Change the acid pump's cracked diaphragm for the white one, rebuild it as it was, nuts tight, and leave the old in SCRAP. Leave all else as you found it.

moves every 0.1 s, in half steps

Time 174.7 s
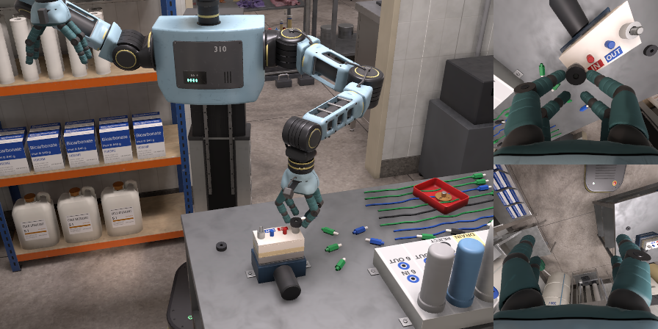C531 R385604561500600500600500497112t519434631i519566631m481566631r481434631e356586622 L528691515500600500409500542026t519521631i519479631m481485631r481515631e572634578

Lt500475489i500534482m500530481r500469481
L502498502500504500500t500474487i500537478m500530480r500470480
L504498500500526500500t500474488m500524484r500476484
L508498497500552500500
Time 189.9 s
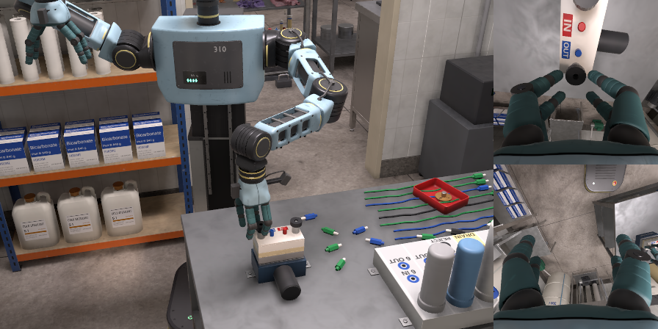C531 R385604561500600500600500497112t519434631i519566631m481566631r481434631e356586622 L500690504501600500543500410034t519525631i519475631m481476631r481525631e547637565

L519498485498350500500
L521498489498352500500
L524498494498352500500
L526498498500352502500
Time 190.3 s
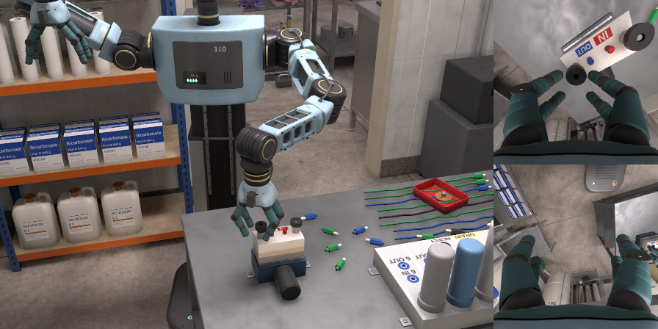C531 R385604561500600500600500497112t519434631i519566631m481566631r481434631e356586622 L503690501501600500597499476034t519525631i519475631m481476631r481525631e546638565

L524498502500370502500t500489500i500511500m500510500r500489500
L518498505500404500500t500497500i500505499m500505499r500494499
L510500505500442500500t500498500i500503500m500503500r500496500
L504500504500472500500t500502500m500504500r500495500
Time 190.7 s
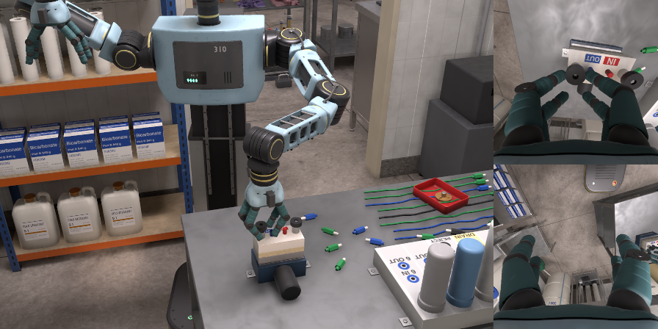C531 R385604561500600500600500497112t519434631i519566631m481566631r481434631e356586622 L507690502500600500593500538025t519521631i519479631m481481630r481519631e548639566

Lm500503501
hold
Lt500498500i500503500m500502500r500497499
Lt500491498i500513497m500511496r500489496
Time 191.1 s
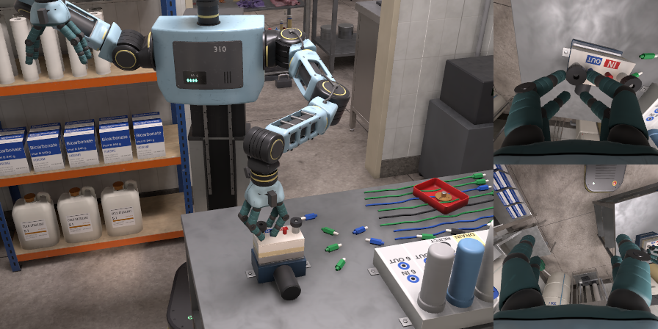C531 R385604561500600500600500497112t519434631i519566631m481566631r481434631e356586622 L507690502500600500591500542026t519521631i519479631m481484631r481514631e548639566

Lt500495500i500505500m500502500r500499500
L498498502500522500500t500498499i500503499m500503499r500498499
L490498499500566500500t500493498i500512496m500508497r500493497
L484500501500608500500t500487495i500521491m500516492r500484492
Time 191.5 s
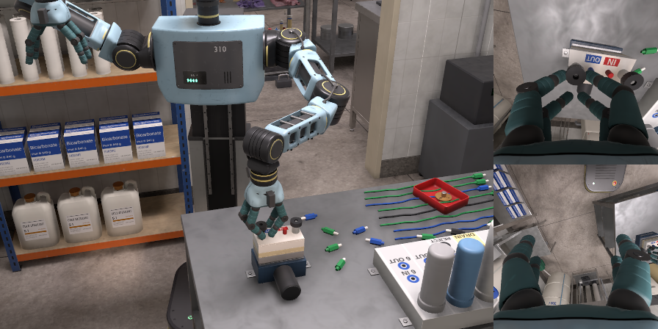C531 R385604561500600500600500497112t519434631i519566631m481566631r481434631e356586622 L506690501500600500595500530022t519519631i519481631m481490629r481509629e548638566

L480500503500634500500t500486494i500522490m500517491r500483491
L479498507498642500500t500485494i500523490m500514493r500485493
L479498513500646500500r500486493
L483498517500646500500
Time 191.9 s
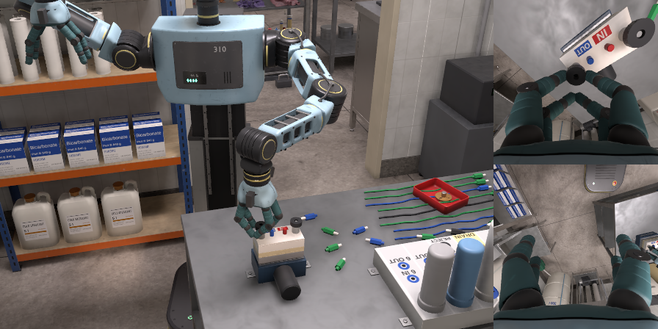C531 R385604561500600500600500497112t519434631i519566631m481566631r481434631e356586622 L502690502500600500587500452020t519518630i519482631m481494628r481505628e546637565

L487498519500646500500
L490498523500646500500
L494498526500646500500
L500498526500646500500
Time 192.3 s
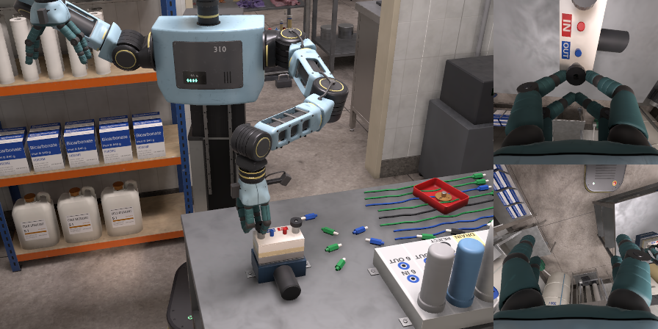C531 R385604561500600500600500497112t519434631i519566631m481566631r481434631e356586622 L500690505500600500520500402020t519518630i519482631m481494628r481505628e548636565

L504498524500646500500
L510498525500646500500
L515498521500646500500
L519498519500646500500
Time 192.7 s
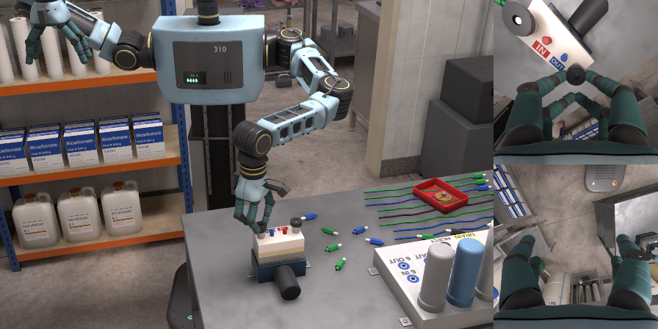C531 R385604561500600500600500497112t519434631i519566631m481566631r481434631e356586622 L501690509500600500439500421020t519518630i519482631m481494628r481505628e552636566

L521498515500646500500
L523498510500646500500
L524498506500646500500
L524498500500646500500
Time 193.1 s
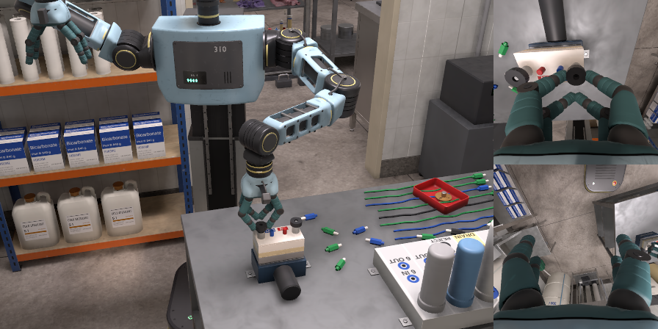C531 R385604561500600500600500497112t519434631i519566631m481566631r481434631e356586622 L505690511500600500400500495020t519518630i519482631m481494628r481505628e556635568

L522498496500646500500
L521498491500646500500
L519498487500646500500
L515498483500646498500
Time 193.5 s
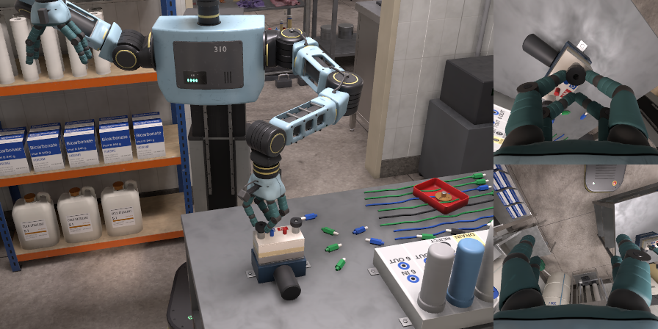C531 R385604561500600500600500497112t519434631i519566631m481566631r481434631e356586622 L508690509500600500431500572020t519518630i519482631m481494628r481505628e557633568

L509498481500646498500
L505498480500638500500
L501498484500620500500
L499498488500590500500t500492497i500513495m500508496r500492496
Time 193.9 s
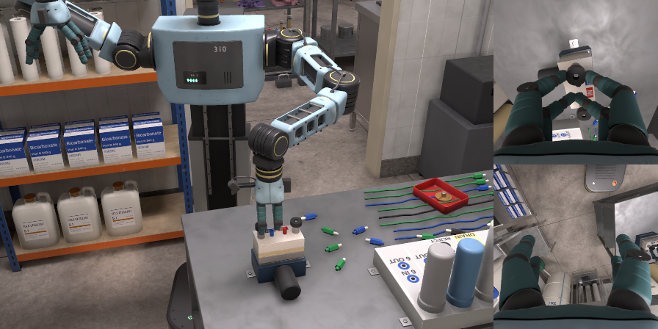C531 R385604561500600500600500497112t519434631i519566631m481566631r481434631e356586622 L509690506500600500505500600020t519518630i519482631m481494628r481505628e555632567

L500498494500556500500t500499500i500501500m500501500r500499500
L500498498500528500500t500502500i500498500m500498500r500502500
Lt500504500i500496500m500496500r500504500
Lt500507500i500493500m500488501r500512501
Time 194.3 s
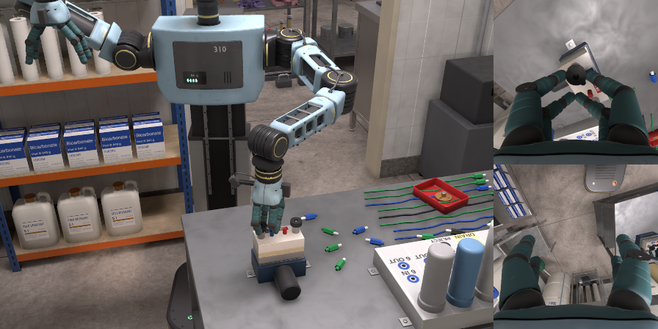C531 R385604561500600500600500497112t519434631i519566631m481566631r481434631e356586622 L509690505501600500529500596025t519521631i519480631m481491628r481507628e554632567

Lt500507500i500493500m500487502r500515502
Lt500502500i500497500m500488502r500514502
Lm500492502r500509502
L502498504500496502500m500495501r500506501
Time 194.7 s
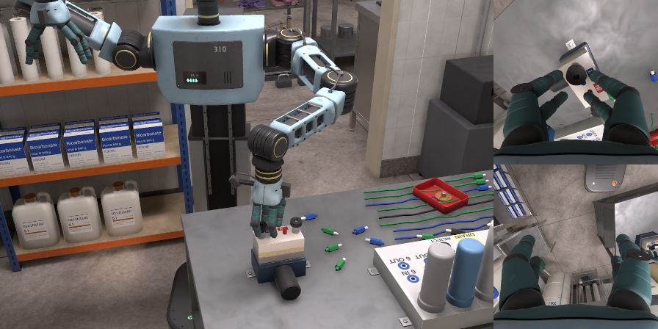C531 R385604561500600500600500497112t519434631i519566631m481566631r481434631e356586622 L509690504501600500529500596035t519526631i519474631m481479630r481521630e554632567

L503498510498456502500
L503500518498408500500m500498500
L500500524500372500500
L496500526500358500500
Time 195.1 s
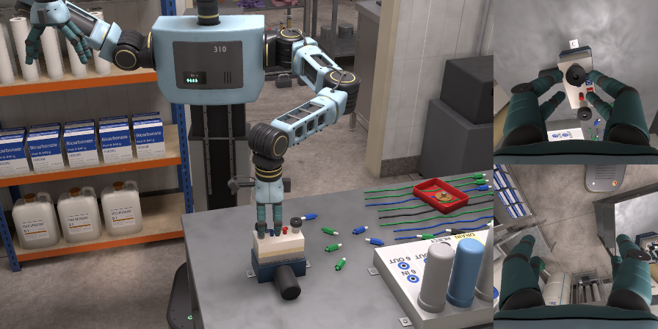C531 R385604561500600500600500497112t519434631i519566631m481566631r481434631e356586622 L509690507500600500488500599034t519525631i519475631m481476631r481525631e556633568

L492498524500352500500
L489498521500350500500
L485498517500350500500
L481500515500352502500
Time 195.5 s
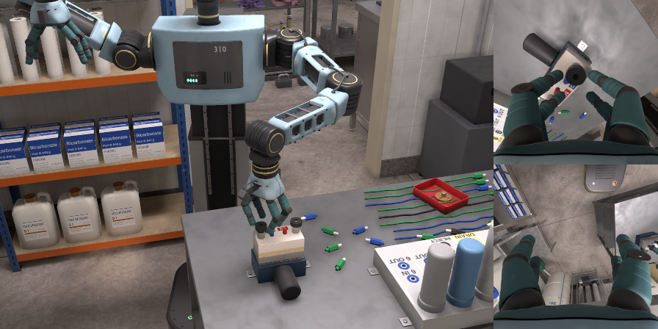C531 R385604561500600500600500497112t519434631i519566631m481566631r481434631e356586622 L507690510501600500416501554034t519525631i519475631m481475631r481525631e557634568

L477500508500352502500
L478500504500350500500
L478498498500350500500
L478498492500350500500
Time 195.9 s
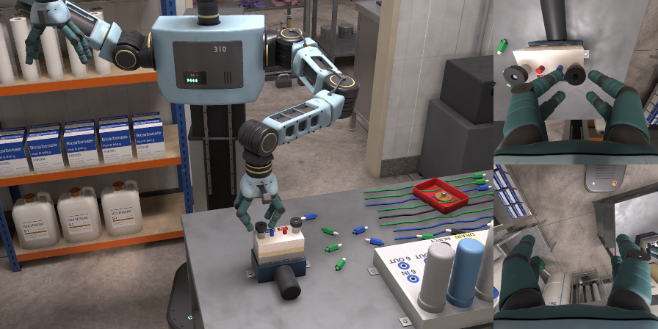C531 R385604561500600500600500497112t519434631i519566631m481566631r481434631e356586622 L503690510500600500405500470034t519525631i519475631m481475631r481525631e555635567

L481498489498350500500
L485500485498352500500
L491500483500352500500
L495500480500352500500
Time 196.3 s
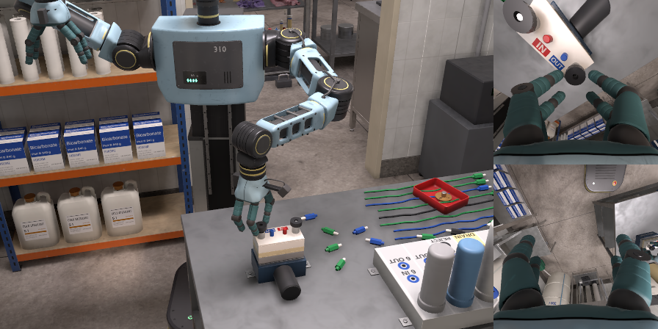C531 R385604561500600500600500497112t519434631i519566631m481566631r481434631e356586622 L500690508500600500462500407034t519525631i519475631m481475631r481525631e550636566

L499498480500350500500
L504498478498350500500
L509498481498350500500
L515500483498352500500
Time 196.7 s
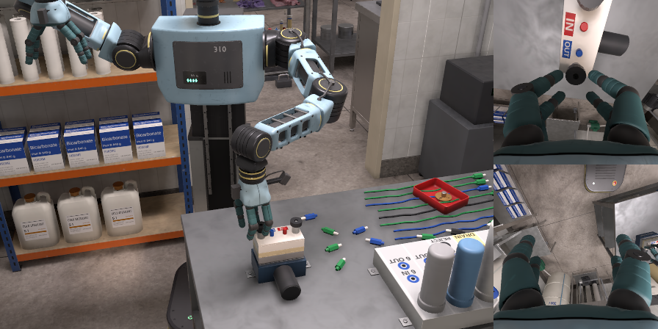C531 R385604561500600500600500497112t519434631i519566631m481566631r481434631e356586622 L501690504500600500548500412034t519525631i519475631m481475631r481525631e547637565

L519500487500352500500
L523500490500352500500
L524498494500350500500
L524498500498354500500t500496500i500505500m500504500r500496500
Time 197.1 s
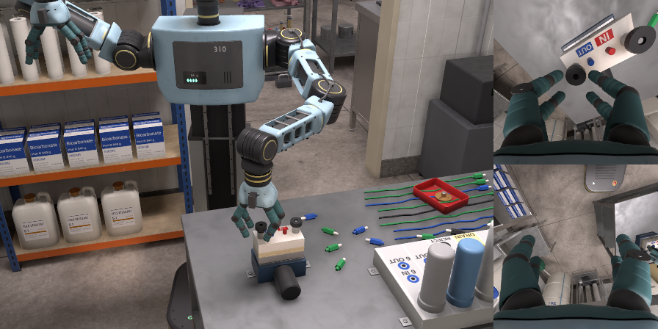C531 R385604561500600500600500497112t519434631i519566631m481566631r481434631e356586622 L504690501500600500598500480034t519525631i519475631m481475631r481525631e546638565

L520498503498382500500t500489500i500511500m500511500r500489500
L516498505498420500500t500498501i500502500m500502500r500499500
L510500505500456502500t500496499i500508498m500508498r500492498
L504500504t500492496i500516493m500513494r500487494
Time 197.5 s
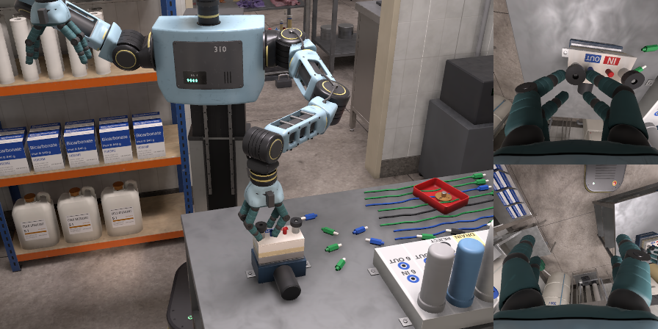C531 R385604561500600500600500497112t519434631i519566631m481566631r481434631e356586622 L507690502500600500594500535025t519521631i519479631m481481631r481519631e548639566

Lt500487494i500522490m500520491r500480491
Li500520491m500515493r500485493
Lt500486496i500521492m500511496r500489496
Lt500486496r500492498
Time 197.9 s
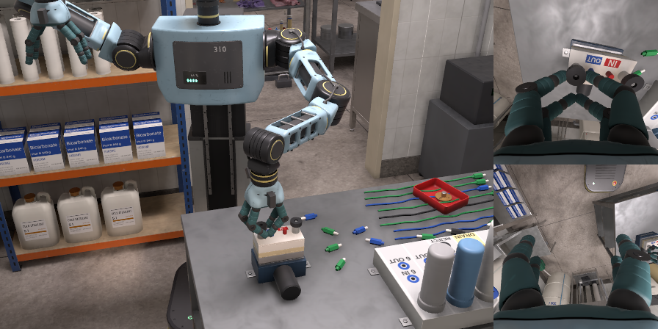C531 R385604561500600500600500497112t519434631i519566631m481566631r481434631e356586622 L507690502500600500592500538021t519519630i519482630m481494626r481506626e549639566

hold
Li500522491
hold
L502496502
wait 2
L494496502500548500500
L486496501500596500500
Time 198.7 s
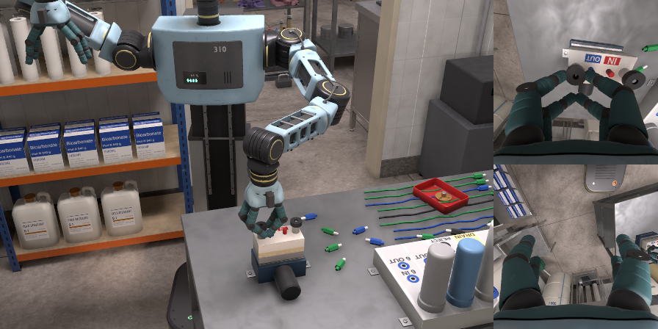C531 R385604561500600500600500497112t519434631i519566631m481566631r481434631e356586622 L506690501500600500597500525021t519518630i519481631m481494627r481506627e549639566

L480498503500630500500
L477498506500642500500
L479496511500644500500
L481496515500646500500
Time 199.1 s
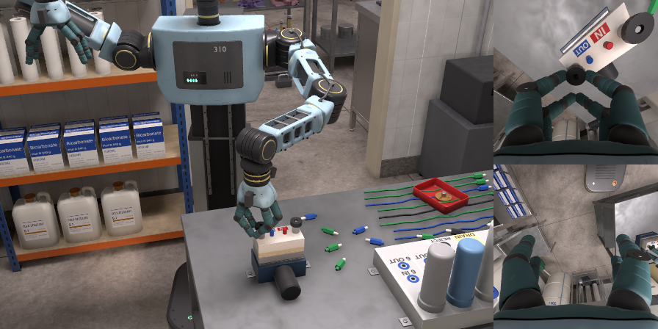C531 R385604561500600500600500497112t519434631i519566631m481566631r481434631e355586622 L502690502500600500584500446021t519519630i519482631m481494627r481506627e546637565

L485496519500646500500
L488498523500646500500
L494498526500646500500
L498498526500646500500
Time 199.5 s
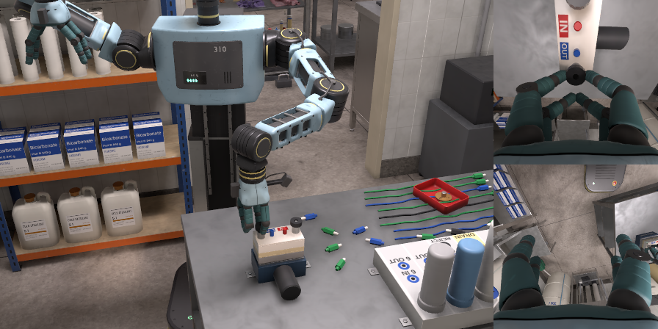C531 R385604561500600500600500497112t519434631i519566631m481566631r481434631e355586622 L500690505500600500514500401021t519519630i519482631m481494627r481506627e548636565

L504496526500646500500
L508496525500646500500
L512498523500646500500
L517498519500646500500
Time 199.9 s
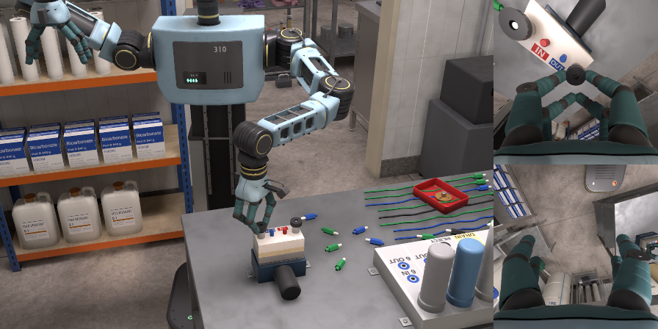C531 R385604561500600500600500497112t519434631i519566631m481566631r481434631e356586622 L501690509500600500434500425021t519518630i519482631m481494627r481506627e552636566

L521498515500646500500
L523498512500646500500
L524498508500646500500
L526498502500646500500
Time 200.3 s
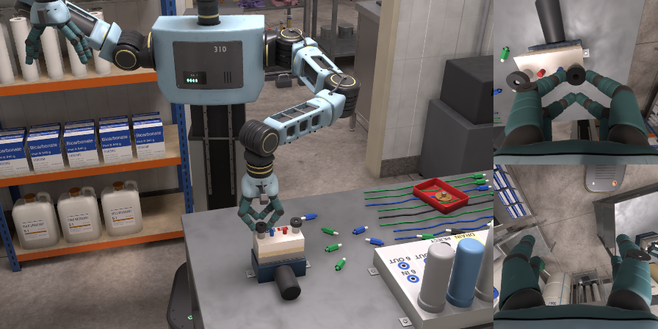C531 R385604561500600500600500497112t519434631i519566631m481566631r481434631e356586622 L505690511500600500400500501021t519518630i519482631m481494627r481506627e556635568

L524496498500646500500
L523496492500646500500
L519498487500646500500
L517498485498646500500
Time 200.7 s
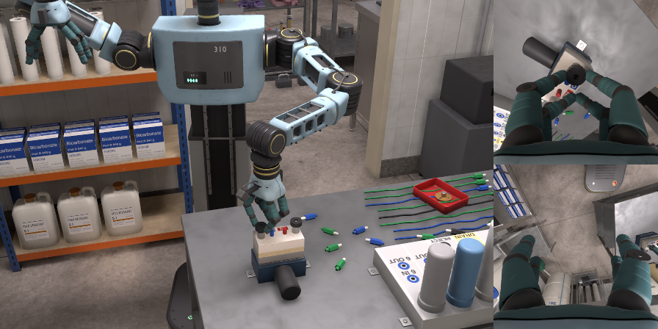C531 R385604561500600500600500497112t519434631i519566631m481566631r481434631e356586622 L508690509500600500436500577021t519519630i519482631m481494627r481506627e557633568

L511498483498646500500
L507498480500644500500
L503496482500626500500
L499496486500604500500t500490497i500517494m500506497r500494497
